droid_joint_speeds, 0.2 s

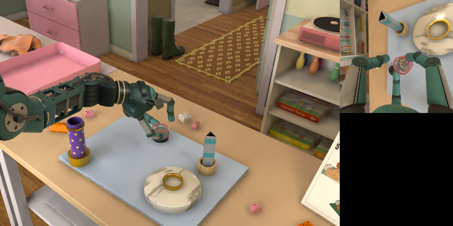R joints 8 16 61 -85 -45 -85, 550 -210 914, 37 -50 -79, -47 63 -62, 44, tips 0 -26 150, 28 16 152, -28 16 152. Torso joints 819. Camera -255 -464 1519, 80 23 -56, 30 -95 3

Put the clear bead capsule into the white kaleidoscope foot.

[0.37, -0.30, 0.07, -0.26, 0.21, 0.33, 0.80, 0.000, 0.000, 0.000, 0.000, 0.000, 0.000, 0.000, 0.000, 0.000, 0.000]
